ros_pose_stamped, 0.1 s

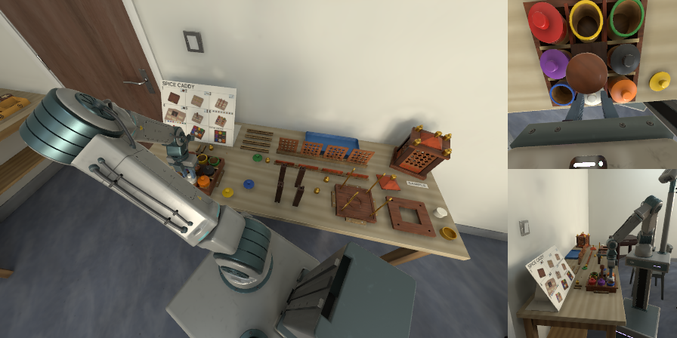R 482 -141 82, 0 1 -100, -93 -38 0, 30. Base. Head -55 52. Camera -32 89 744, 36 -50 -79, -82 -58 0
pose: {position: {x: 0.4819, y: -0.1414, z: 0.0824}, orientation: {x: -0.829, y: 0.559, z: 0.004, w: 0.002}}
gripper: {position: 0.0304}
base: {forward: 0.0000, left: 0.0000, turn_left: 0.000}
head: {pan: -0.953, tilt: 0.907}

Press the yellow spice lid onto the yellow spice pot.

pose: {position: {x: 0.4731, y: -0.1446, z: 0.1168}, orientation: {x: -0.824, y: 0.566, z: 0.001, w: 0.001}}
